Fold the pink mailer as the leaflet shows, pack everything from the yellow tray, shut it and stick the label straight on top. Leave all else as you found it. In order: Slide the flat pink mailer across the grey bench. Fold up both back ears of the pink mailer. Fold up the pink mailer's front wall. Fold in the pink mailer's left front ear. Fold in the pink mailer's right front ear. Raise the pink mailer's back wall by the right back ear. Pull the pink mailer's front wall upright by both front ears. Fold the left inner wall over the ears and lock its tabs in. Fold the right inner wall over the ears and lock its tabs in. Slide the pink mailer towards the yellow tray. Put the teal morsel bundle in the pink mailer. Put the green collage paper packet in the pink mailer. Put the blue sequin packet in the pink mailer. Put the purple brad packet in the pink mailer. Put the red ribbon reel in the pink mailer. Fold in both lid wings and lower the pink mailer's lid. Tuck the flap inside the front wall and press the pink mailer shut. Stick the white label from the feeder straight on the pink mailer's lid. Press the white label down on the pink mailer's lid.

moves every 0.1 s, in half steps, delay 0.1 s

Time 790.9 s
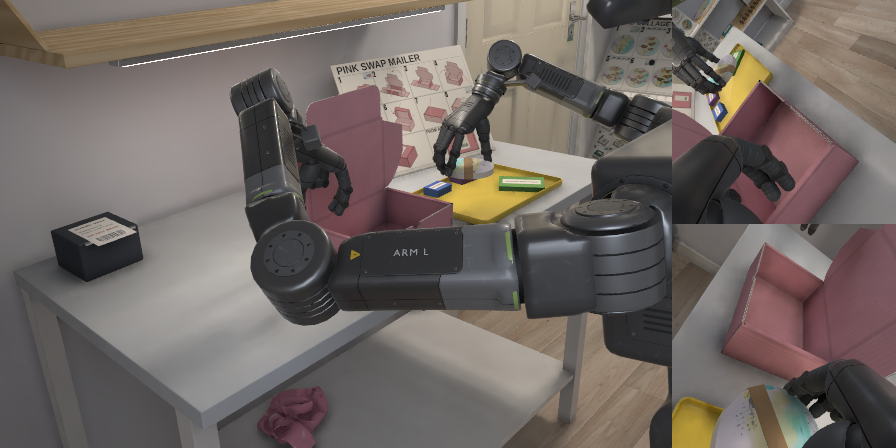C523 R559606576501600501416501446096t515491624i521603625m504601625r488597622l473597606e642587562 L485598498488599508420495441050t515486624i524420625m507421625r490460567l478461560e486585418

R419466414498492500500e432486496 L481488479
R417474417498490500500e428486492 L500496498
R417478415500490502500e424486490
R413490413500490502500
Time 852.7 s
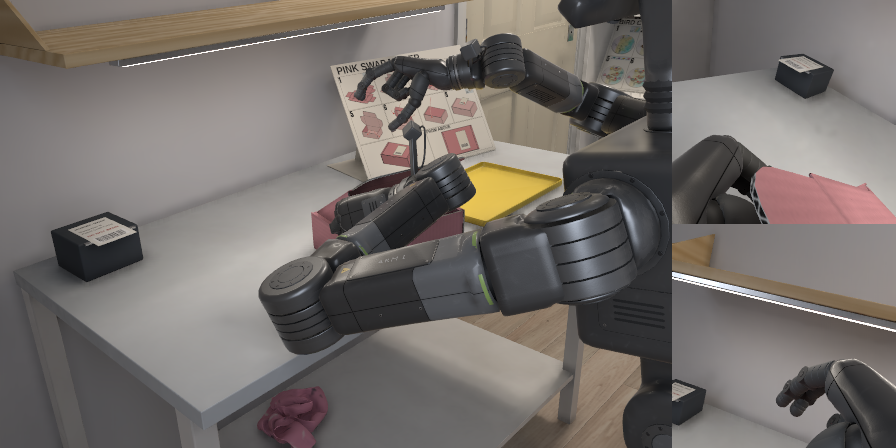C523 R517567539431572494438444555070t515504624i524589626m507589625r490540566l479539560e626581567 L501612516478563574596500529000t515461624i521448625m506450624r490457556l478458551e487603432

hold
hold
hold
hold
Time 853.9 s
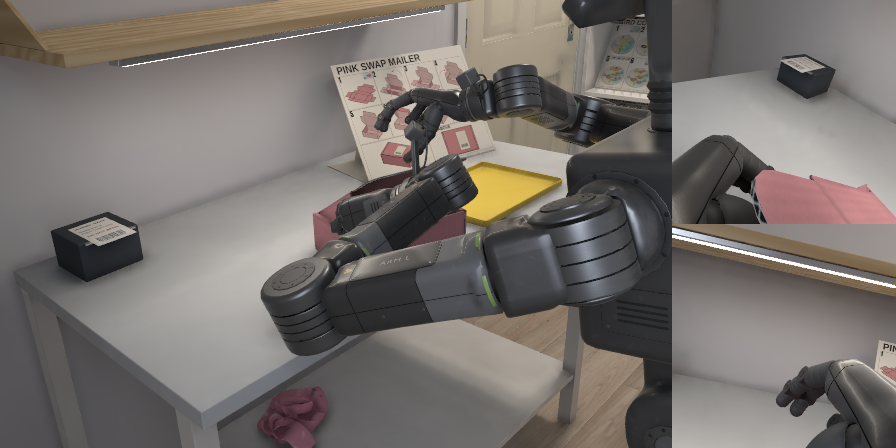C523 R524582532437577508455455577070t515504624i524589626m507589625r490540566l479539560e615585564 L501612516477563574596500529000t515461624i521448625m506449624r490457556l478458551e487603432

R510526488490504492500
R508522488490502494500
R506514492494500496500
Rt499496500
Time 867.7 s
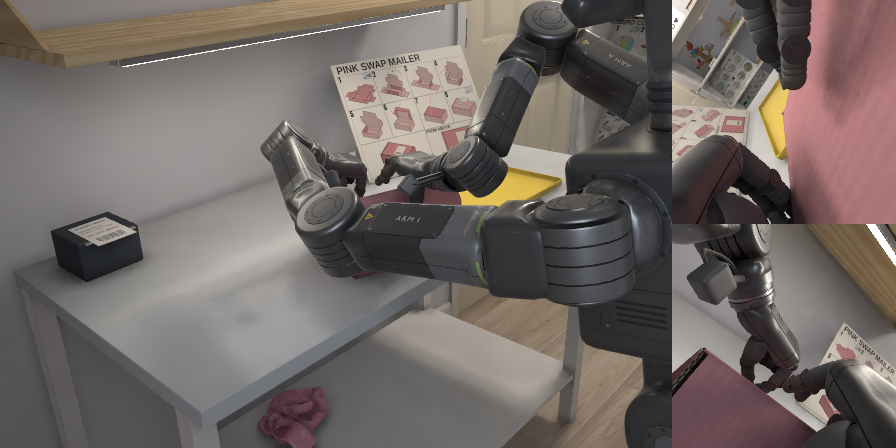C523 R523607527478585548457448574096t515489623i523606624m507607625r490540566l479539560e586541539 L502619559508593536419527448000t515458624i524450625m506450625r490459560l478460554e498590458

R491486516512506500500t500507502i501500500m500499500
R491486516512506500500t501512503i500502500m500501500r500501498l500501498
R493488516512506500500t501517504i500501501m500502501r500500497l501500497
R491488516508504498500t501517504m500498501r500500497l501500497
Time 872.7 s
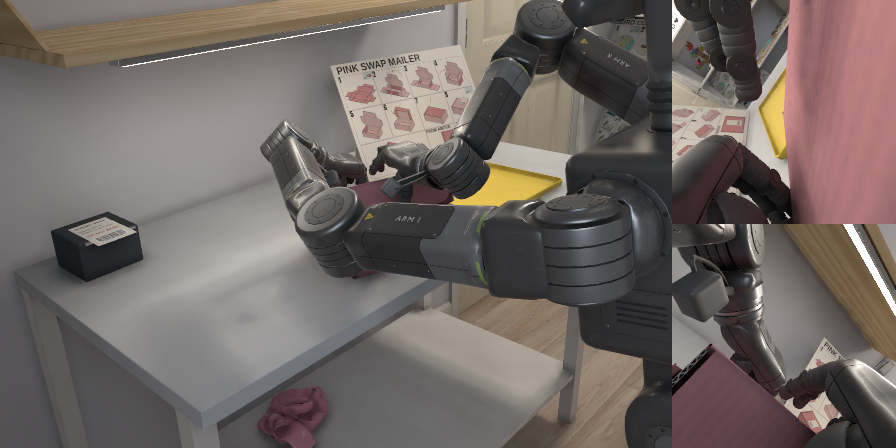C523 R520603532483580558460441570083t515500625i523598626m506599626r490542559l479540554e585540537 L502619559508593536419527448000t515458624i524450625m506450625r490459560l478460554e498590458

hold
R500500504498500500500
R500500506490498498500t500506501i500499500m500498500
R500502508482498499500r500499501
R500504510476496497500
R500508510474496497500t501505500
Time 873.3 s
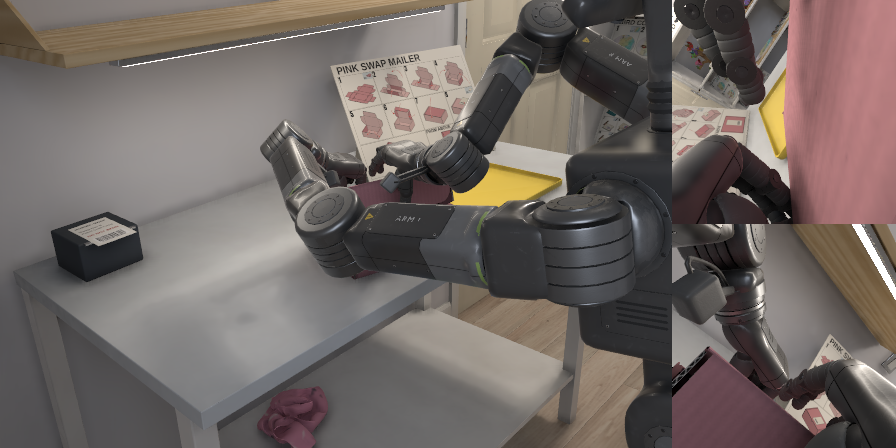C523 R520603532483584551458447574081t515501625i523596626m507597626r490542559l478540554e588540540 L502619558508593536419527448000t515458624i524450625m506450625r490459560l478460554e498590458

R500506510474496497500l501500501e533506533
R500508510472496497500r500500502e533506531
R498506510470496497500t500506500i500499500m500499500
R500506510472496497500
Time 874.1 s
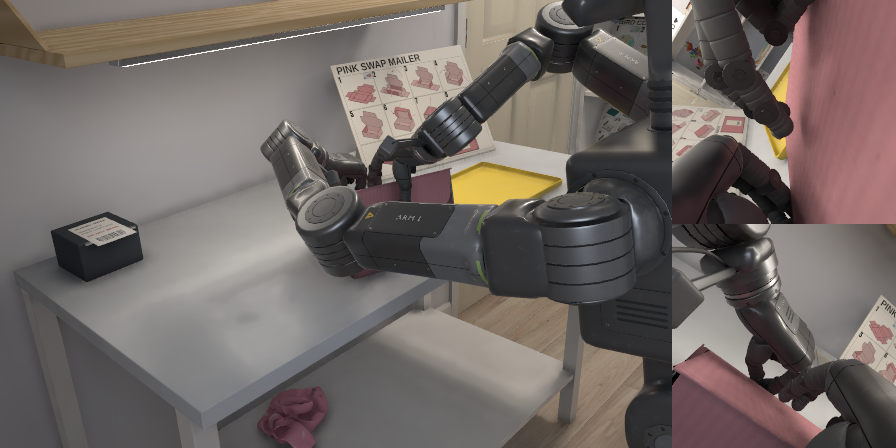C523 R519606534486596525453471584077t515503625i523595627m506595626r490542560l479540555e596542548 L502619559508593536419527448000t515458624i524450625m506450625r490459560l478460554e498590458

R500498500t500509500i500498500m500498500r500500499l500500499
Rt500510500i500497500m500497500r500500498l500500498
Rt500511500i500497500r500501498
Rt500512500i500496500m500496500r500501498l500501498
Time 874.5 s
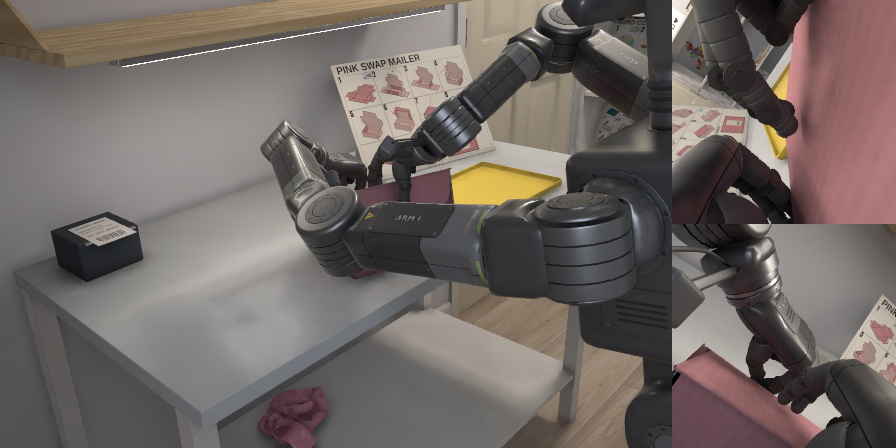C523 R519606534486596525453472584070t515507625i523591627m506592626r490542559l478540553e596543548 L503619559508593536419527448000t515458624i524450625m506450625r490459560l478460554e498590458

Rt500513499i500495500m500495499r500501498
Rt500513499m500495499l500501498
Rt500494500i501501499m500500499r500499501l501500501
Rt500491499m500502500r500498507l501498505
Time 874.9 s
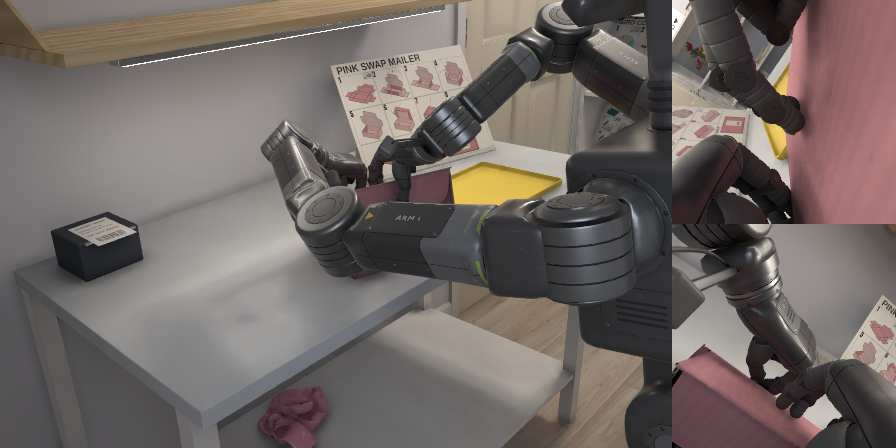C523 R519606534486596525453472584061t515511625i523587626m506587625r490543557l478541552e596542548 L503619559508593536419527448000t515458624i524450625m506450625r490459560l478460554e498590458

Rt500490499r500498509
Rt500495499r500499505
Rt500499500r500500504l500500502
Rt500501500r500499503l500500502
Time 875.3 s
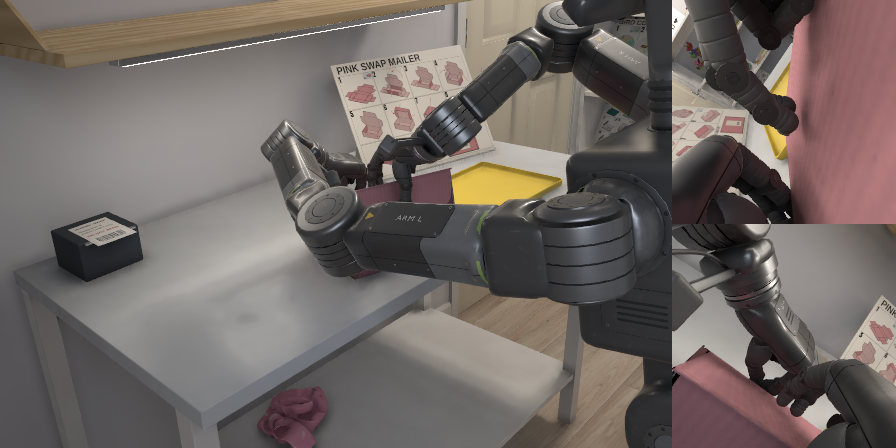C523 R519606534486596525453472584075t515500624i524589626m506589625r490541565l479539557e596542548 L503619558508593536419527448000t515458624i524450625m506450625r490459560l478460554e498590458

Rt500503500r500499502
Rt500504500l500500502
R502502500492500496500t500505501r500500499
R502506500480500489500t499505501
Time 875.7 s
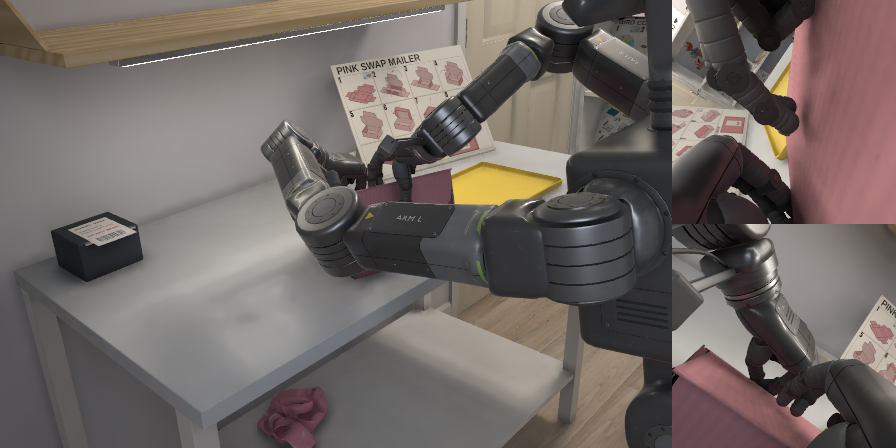C523 R519606534487596523453473584074t515500624i524589626m506589625r490540567l478539560e597543549 L503619558508593536419527448000t515458624i524450625m506450625r490459560l478460554e498590458

R502508500476500487500t499506501
R504508496482500491500t499506500
R506510492492500496500t500506500i500498500m500496500l500500499
R510514488500500500500t501508500i500496500m500493500r500500498l501500498
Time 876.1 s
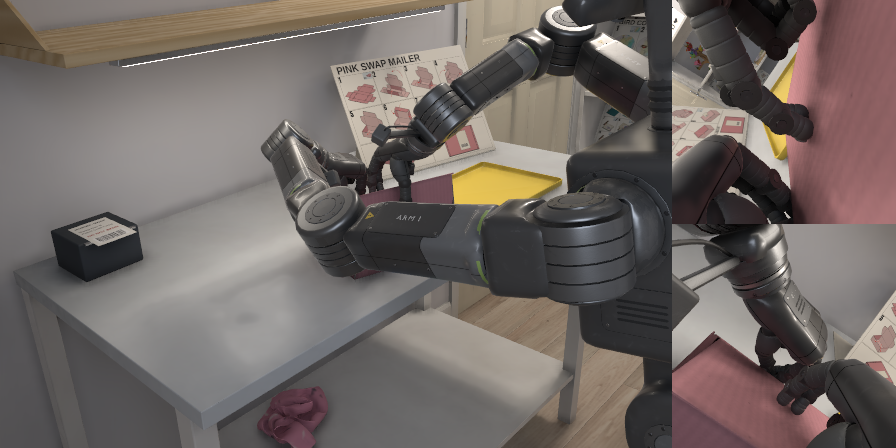C523 R520608533493599511452487587074t515502624i524590625m506591625r490540566l478539560e598545551 L503619558508593536419527448000t515458624i524450625m506450625r490459560l478460554e498590458

R508512488t501507501r500500497l501500497
R506508490r500500497
R504504494500500500500m499494500r500500497l500500498
Rm499492500l500500498
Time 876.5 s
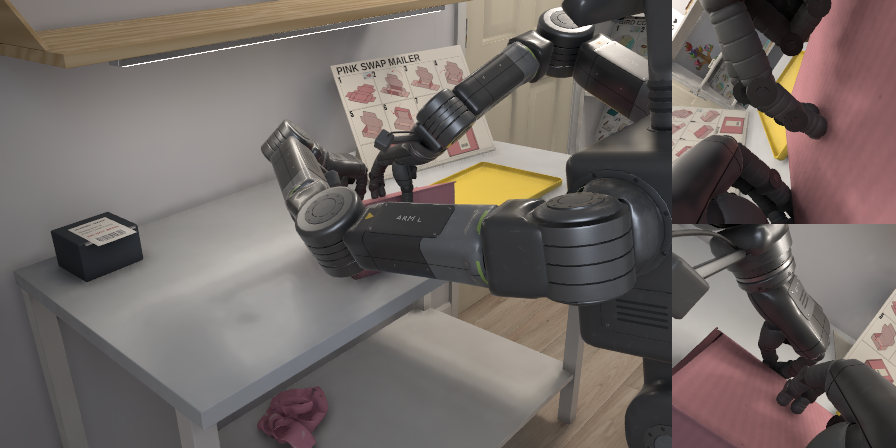C523 R520609532492599513452485586073t515504625i524589625m507592625r490540563l479539557e598545550 L503619558508593536419527448000t515458624i524450625m506450625r490459560l478460554e498590458

Rr500501498
Rt501505500l500501498
R508504492502500500500m500492500l500501499e496498496
R518508487506502502500t500506500m500494500e496494494
R523510483508502504500
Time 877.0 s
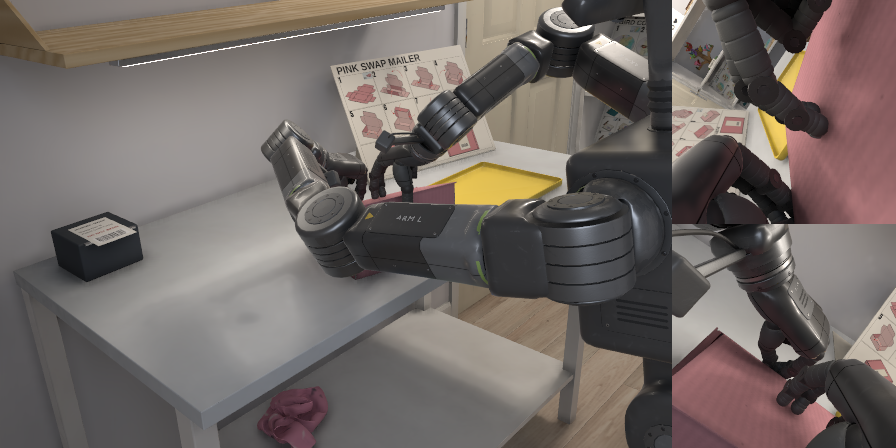C523 R521609532491598515452483586072t515504625i524589625m506591625r490541561l479540555e597544550 L503619558508593536419527448000t515458624i524450625m506450625r490459560l478460554e497590458

R523512483508500504500t500507500i499496500m500494500
R519510481t500508500i499496500m500493500r499501498l500500499
R517514479500500500500i500496500m500493500l500501498
R513516480496502498500t500501500i500501500m500499500
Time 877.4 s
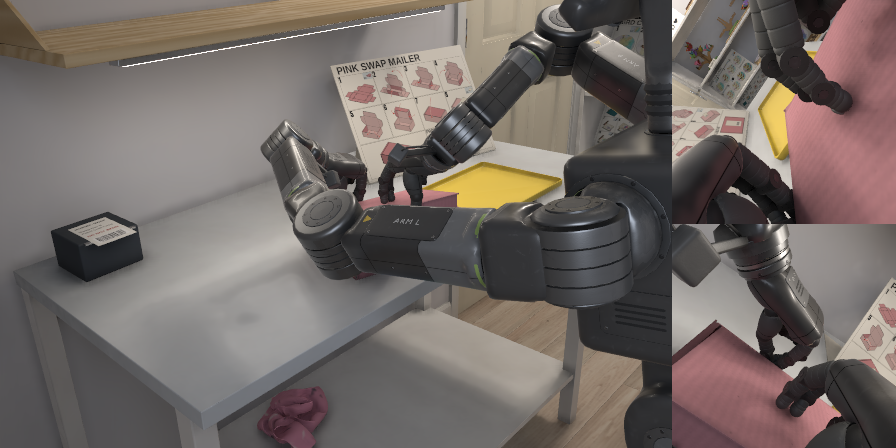C523 R525611529489597520453477585060t516511625i523585625m507587625r490541560l478540554e596544549 L503619558508593536419527448000t515458624i524450625m506450625r490459560l478460554e497590458

R511518482t499492500i500505500m499503500r500499504l500499503
R508520486496500498500i500505500
R504516492m499501500
Rr500500502l500500502
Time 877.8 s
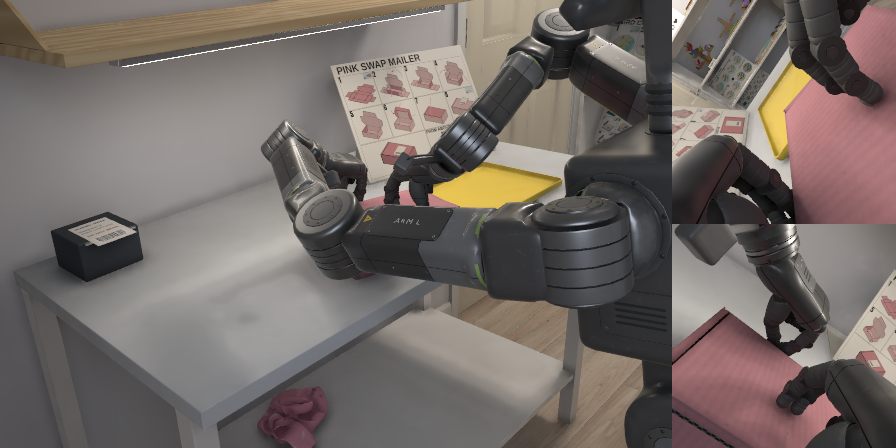C523 R527615526490598518453479586070t515505625i523589625m506592625r490541563l478540556e595546549 L503619558508593536419527448000t515458624i524450625m506450625r490459560l478460554e497590458

Rm500498500r500500502
R502498498500500500500m500497501r500500502l501500502
Rr500500502
Rm500496501
Rm500496500l500499501
Rm500495500
hold
R502506498498500500500
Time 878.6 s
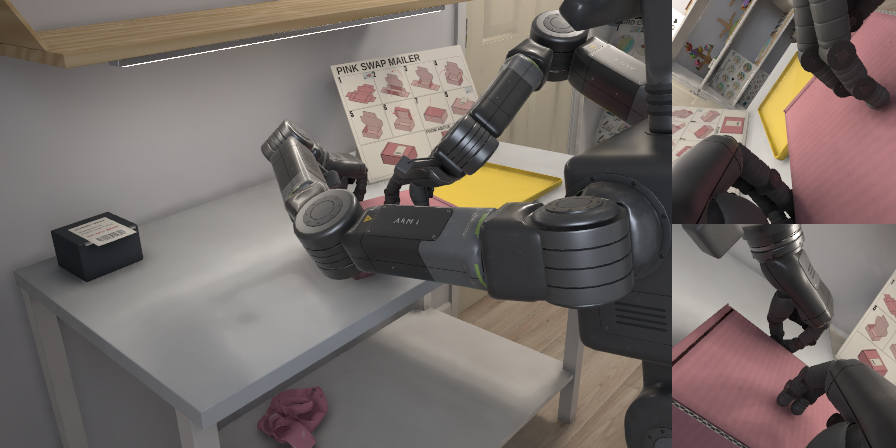C523 R527615526490598518453479586071t515504625i524589625m506591626r490540566l478539559e595546549 L503619558508593536419527448000t515458624i524450625m506450625r490459560l478460554e497590458

R502514496496500498500m500495500 L502496498
R504514496 L498472504500502498500
Rm500495500 L492440510
R502486498 L491418518
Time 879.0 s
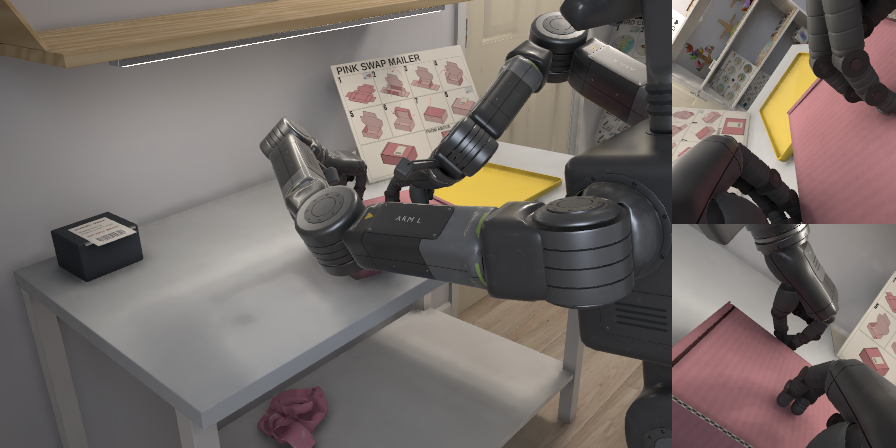C523 R527616525490598518453480586071t515504625i524589625m506591625r490540566l478539560e594547549 L502614559509593536418528449000t515458624i524450625m506450625r490459560l478460554e498587460

R502458498 L489418518
R502430500m500497500 L492440512
R504422498m500502500e524462495 L500470502
R502446498m500503500e516470494 L502494498
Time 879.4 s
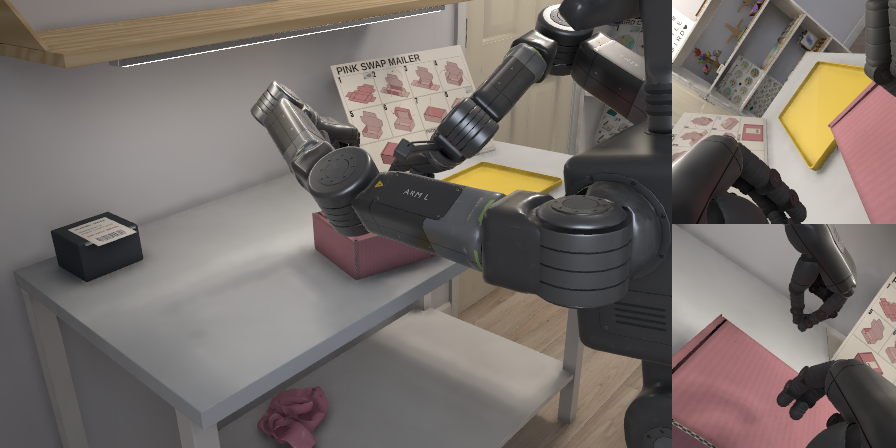C523 R527605525491598517453481586069t515504625i524589625m506586625r490540566l478539560e598542549 L500602562509593536418528449000t515458624i524450625m506450625r490459560l478460554e502578466

R500474498m500503500e506484494
hold
hold
hold
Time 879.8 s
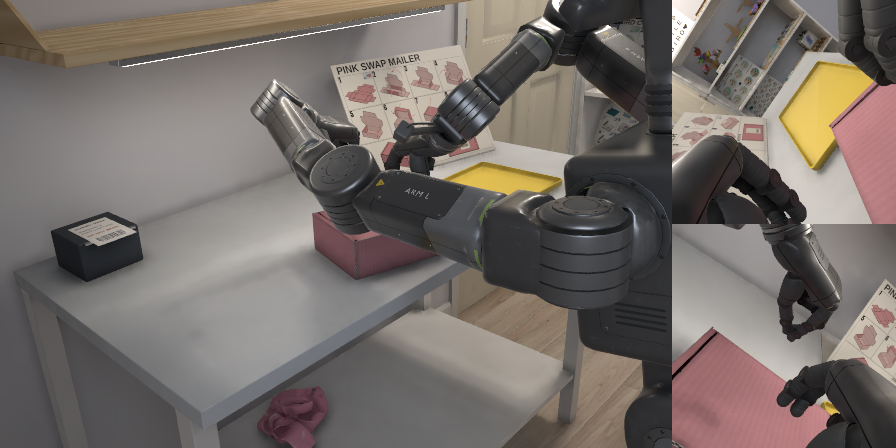C523 R527603525491598516453481586070t515504625i524589625m506589625r490540566l478539560e599539548 L500602562509593536418528449000t515458624i524450625m506450625r490459560l478460554e503578466

hold
hold
L502498496
L504498496
hold
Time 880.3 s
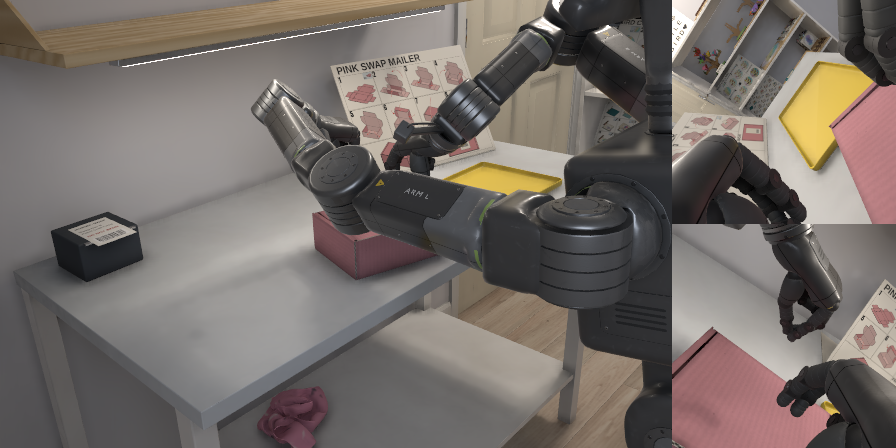C523 R527602525491598516453481586070t515504625i524589625m506589625r490540566l478539560e599539548 L500602562509593536418528449000t515458624i524450625m506450625r490459560l478460554e502578466

L502498496
hold
hold
R511496520498478498500t500503500i500495500m500496500 L463498479504478498500t500498500i499501500r500500501l501500501
R521492541494454494500t500508500i500490500m500490500 L427496460506456494500t500505500i501494500m501494500r500500502l500500502e427536410
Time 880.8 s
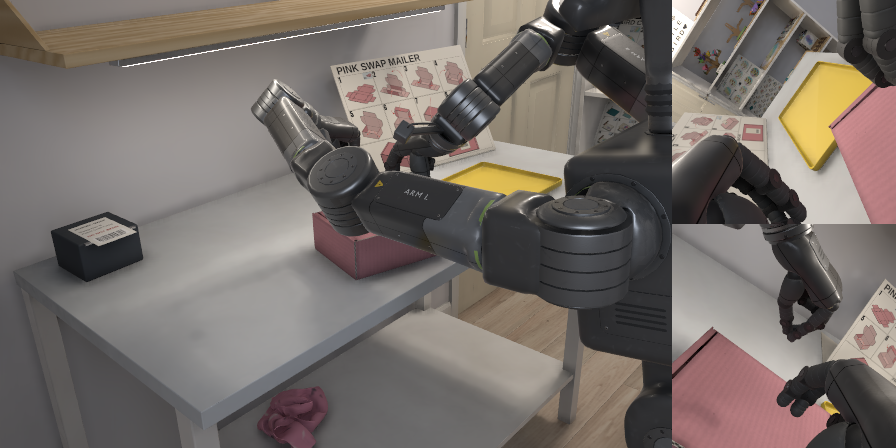C523 R527602525491598516452481586070t515504625i524589625m506589625r490540566l478539560e601540550 L500602562509593536419528449000t515458624i524450625m506450625r490459560l478460555e500579463

R528490555492440494500t500510500i500488500m500488500 L402496445508442492500t500513501i501486501m501486501r501502503l501502503e418536387
R528488555492436494500t500510500i500488500m500488500 L402494447508440490500t500517501i501484501m500483501r500502504l500502503e437526392
R530488557492436494500t500510500i500495500m500495500 L400494447510438490500t500513500i500486500m500486500r500501503l501501503e449520400
R530488555492438492500t500508500i500495500m500495500 L402496449510438492500i499493499
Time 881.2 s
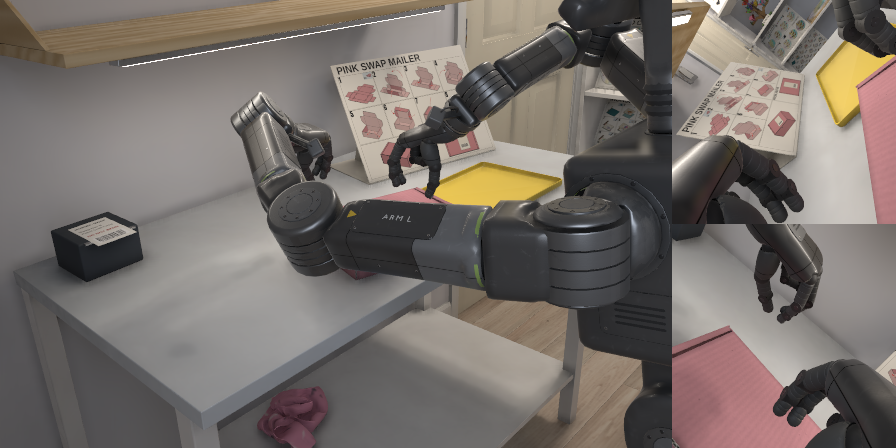C523 R532601536491599507421488560046t515515625i524575625m506575625r490540566l478539560e625545562 L480602552498591542447535423021t515471625i525436627m506436626r490461564l479462558e486585441

R528488557492438492500t500502500 L400494447508438492500r500499501
R526490555492436494500t500500499i500499500m500499500 L400496447508440492500t500501500r500500501
R526490557492436494500t500502500i500499500m500499500 L400494449508440490500r500500501
R526490557492438494500t501508498i500497499m500497499r500500499l501501499 L402496451508440490500
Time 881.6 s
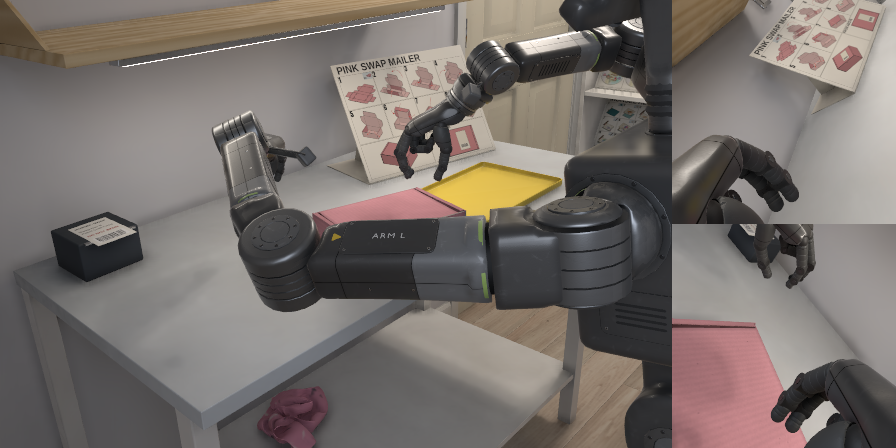C523 R537599547495600498402495521039t515519624i524573625m506573625r490540566l478539560e641554566 L459601542485589544485542410030t515475624i524431625m506431625r490460566l479461559e481585425

R526488555492438494500t500501500i500499500m500499500r500499500l501500500 L402494451508438492500
R526490551492438494500t500500501 L400494451508438492500
R519492533496456496500t500498501r500500501 L400494451510438492500e497494478
R508496512 L400494451508438492500e500494492
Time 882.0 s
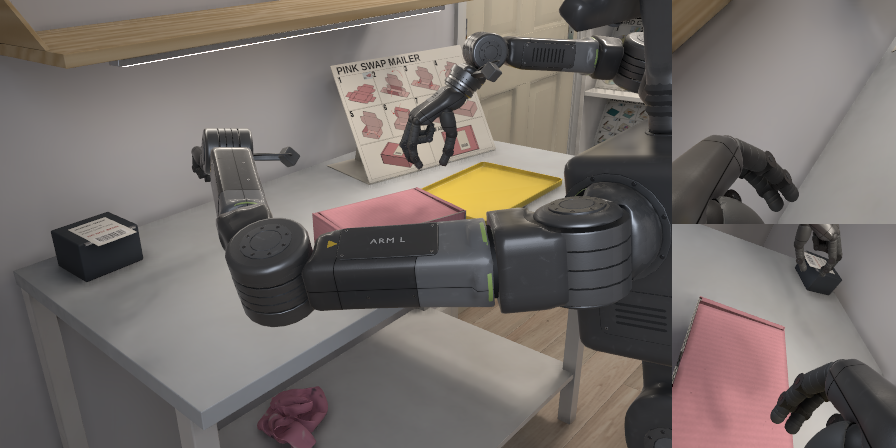C523 R542597558501600491402499480035t515522625i524572625m506571625r490540566l479539559e641561567 L439600532473588540526546415030t515476624i524431625m506431625r490460566l479461559e479584418

L398494451508438492500e500498506
L400492451508438492500e503502518
R502498498500500500500 L398496453508438492500e505500530
L403494455508440492500
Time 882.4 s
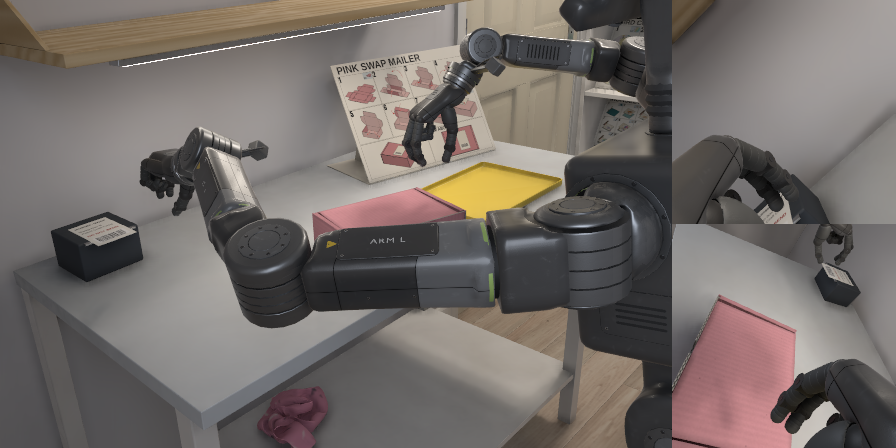C523 R542597558502600491403500476035t515522625i524572625m506571625r490540566l479539560e641561567 L418600522463588531561548437030t515476624i524431625m506431625r490460566l479461559e480583420

L435496468506458494500
hold
hold
hold
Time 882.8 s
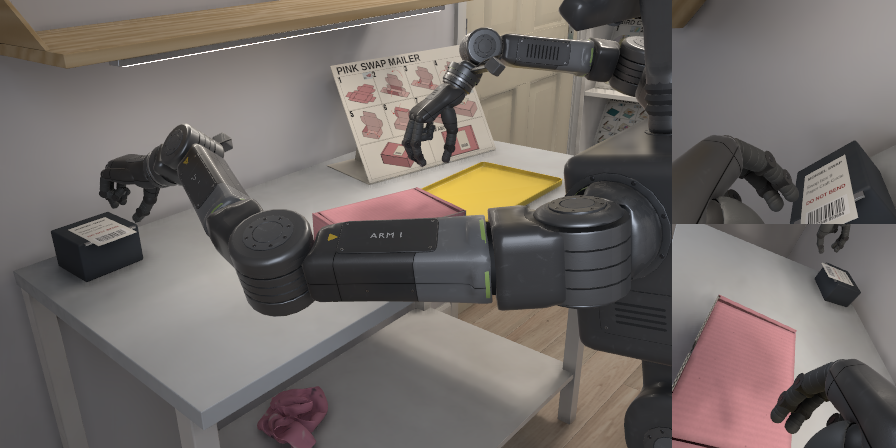C523 R542597558502600491403500476035t515522625i524572625m506571625r490540566l479539560e641561567 L407600516460588525575547454030t515476624i524431625m506431625r490460566l479461559e480583423

hold
L502498500
L502500498500498502500
L502514498507498520500
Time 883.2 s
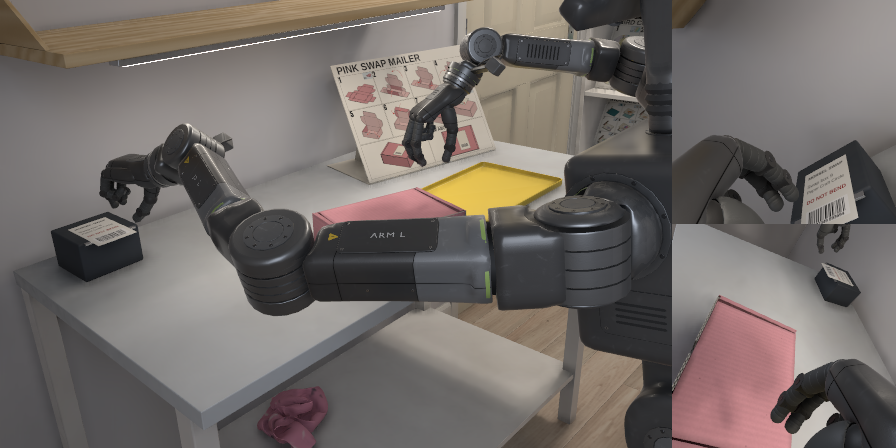C523 R542597558502600491403500476035t515522625i524572625m506571625r490540566l479539560e641561567 L407600517459588525575548455030t515476624i524431625m506431625r490460566l479461559e480583423

L502534498515500540500
L504548500520502549500
L506546502520502551500
L504542502520500551500e520582495
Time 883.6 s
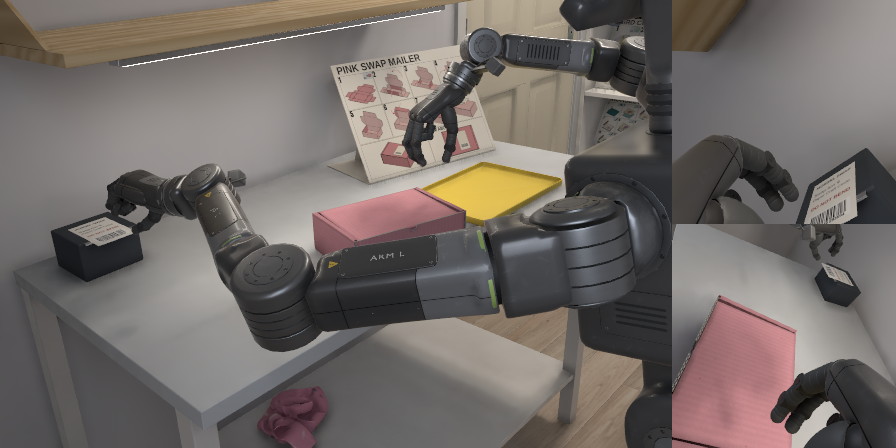C523 R542597558502600491403500476035t515522625i524572625m506571625r490540566l479539560e641561567 L406607517436569533558572461030t515476624i524431625m506431625r490460566l479461559e481596418

L502542502520500549500e522570505
L496538506517502543500e523554521
L486532514513502532500e523540539
L479524521507502518500e520522553
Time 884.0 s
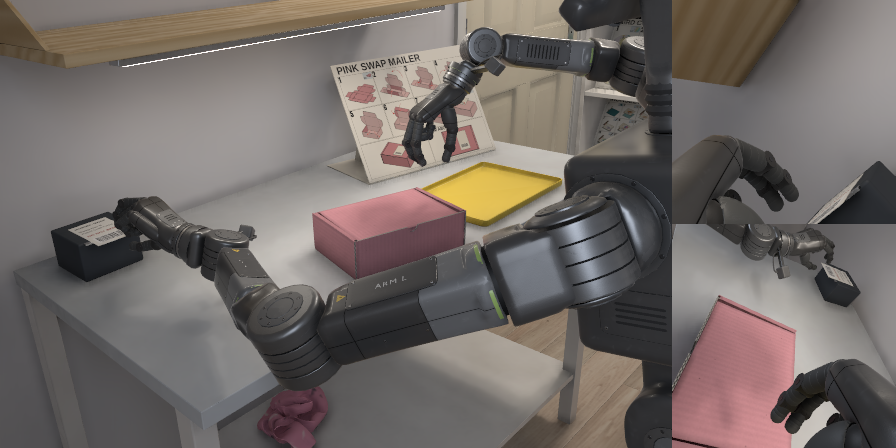C523 R542597558502600491403500476035t515522625i524572625m506571625r490540566l479539560e641561567 L404613519419544540534589470030t515476624i524431625m506431625r490460566l479461559e486607421

L473514521
L471504519
L473500517
L480496513t500495500i500505500m500504500
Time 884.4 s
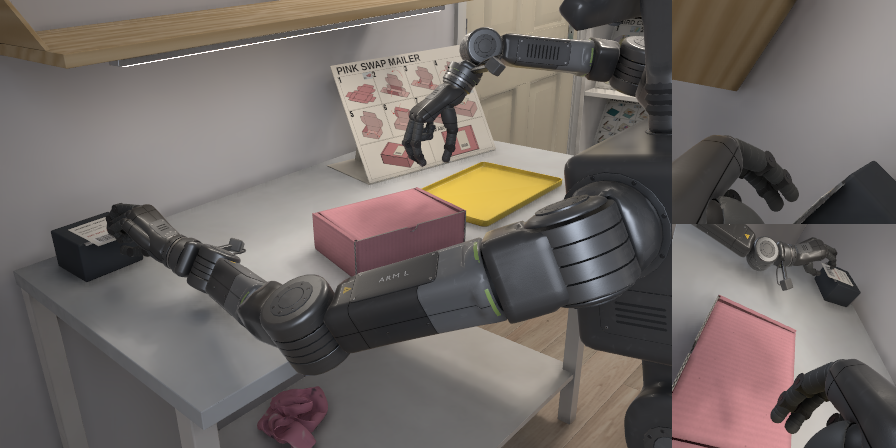C523 R542597558502600491403500476035t515522625i524572625m506571625r490540566l479539560e641561567 L398616523418541541531590470030t515476624i524431625m506431625r490460566l479461559e488607431

L492496506
Lt500495500i500505500m500504500
Lt500495500i500505500m500504500
Lt500496500i500505500m500504500
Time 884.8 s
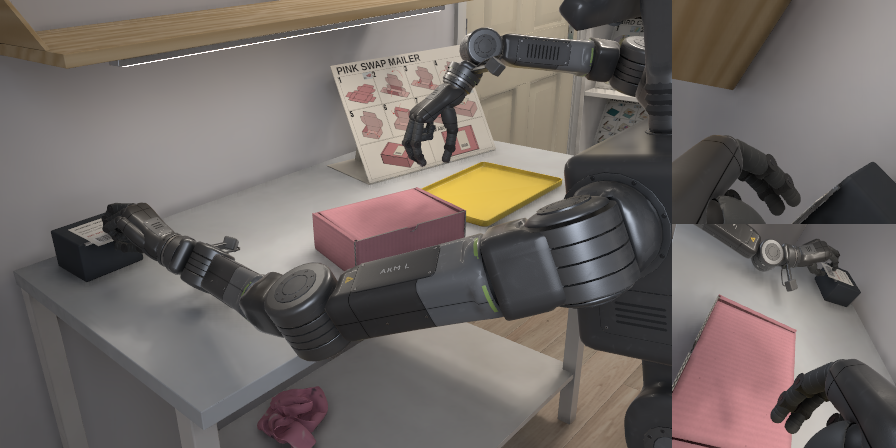C523 R543597558502600491403500476035t515522625i524572625m506571625r490540566l479539560e641561567 L397616524418541541531590470019t515470624i524437626m506435625r490460566l479461559e488606433

Lt500496500i500506500m500504500
Lt500496500i500506500m500504500
Lt500496500i500506500m500504500
Lt500495500i500506500m500504500
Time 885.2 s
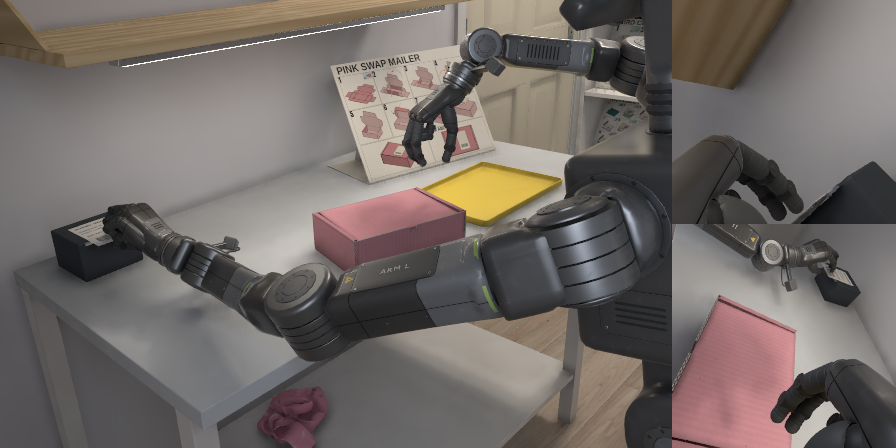C523 R543597558502600491403500476035t515522625i524572625m506571625r490540566l479539560e641561567 L397616524418541540531590470008t515465624i524444626m506440625r490460566l479461559e488606433

Lt500495500i500506500m500505500
Lt500495500i500502499m500505500
Lt500500499i499501499m500505500
Lt500501499i499501499m500505500
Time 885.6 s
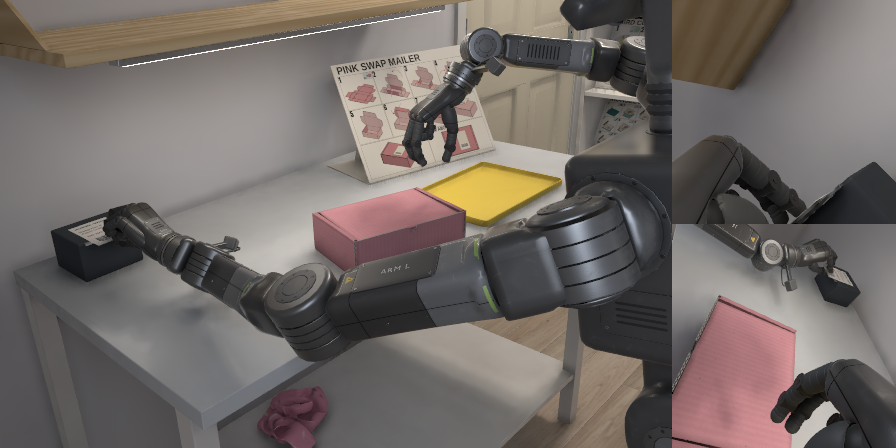C523 R543597558502600491403500476035t515522625i524572625m506571625r490540566l479539560e641561567 L397615524418541540531591471001t515463625i524447626m506446625r490460566l479461559e488606433

Lt501487496i498508497m500503498r500500499
Lt502476492i497512496m499506496r500500497l500500498
R500498498 Lt504467485i496516493m499509493
Lt503470487m499509495r500500497l501500497
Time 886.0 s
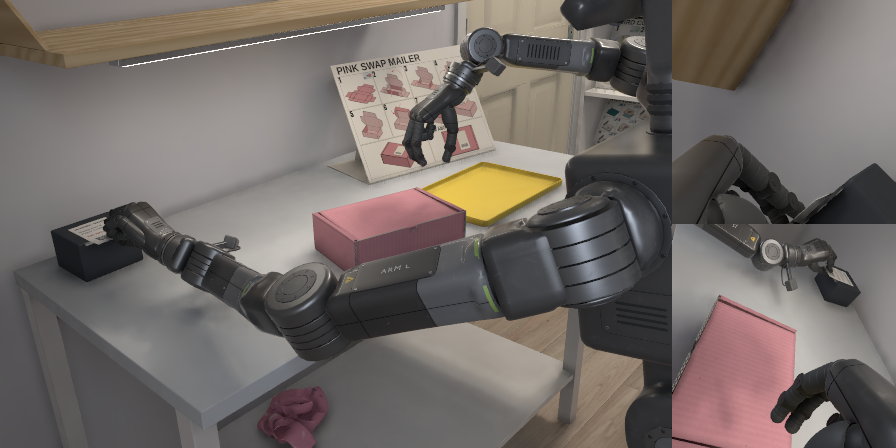C523 R543597558502600491403500476035t515522625i524572625m506571625r490540566l479539560e641561567 L397615524418541541531591471000t515460624i523447626m506449624r490460564l479461558e488606433

Lt503473487i496519492m499510494r500500497l501499497
L502500496t503474488i496519492
L508492490r500500497l500500498
L513482484r500500497l500500498
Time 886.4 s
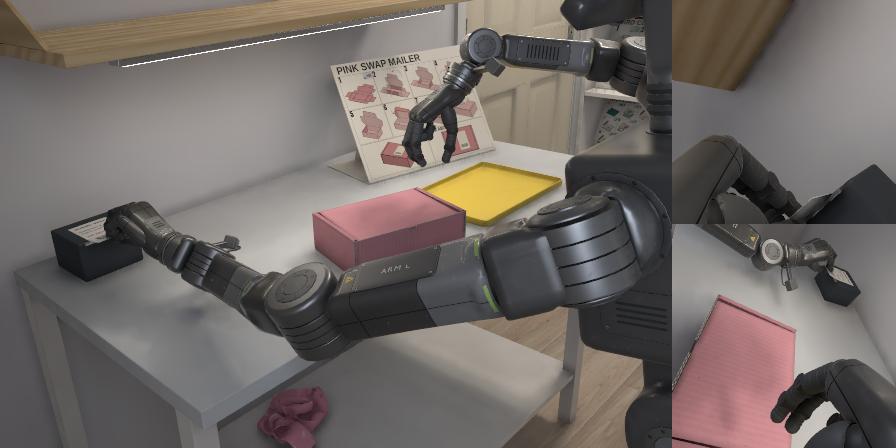C523 R542597559502600491403500476035t515522625i524572625m506571625r490540566l479539560e641561567 L397615524418541541531591471000t515459624i523447626m503449623r490460561l479460555e488606432

L519472479
L523464477m502509495r500499498l500499498
L523462479
L521460481
